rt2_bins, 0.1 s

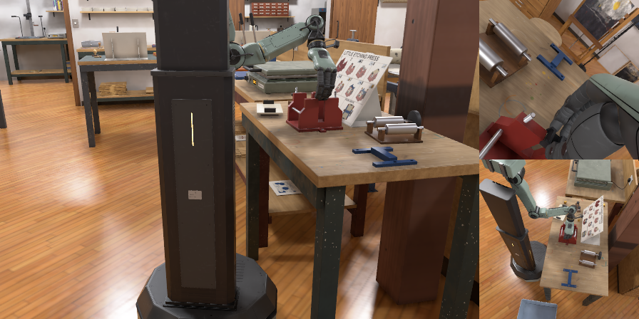R 107 -437 1021, 2 9 -100, -95 -32 -5, 17, tips 18 37 150, 27 73 150, 6 73 151, -16 88 146. Base. Camera -1507 -285 1300, 94 9 -32, 10 -100 0

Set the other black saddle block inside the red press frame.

0 128 128 119 128 128 128 251 128 128 128 128 128 128 128 128 128 128 128 128 128 128 128
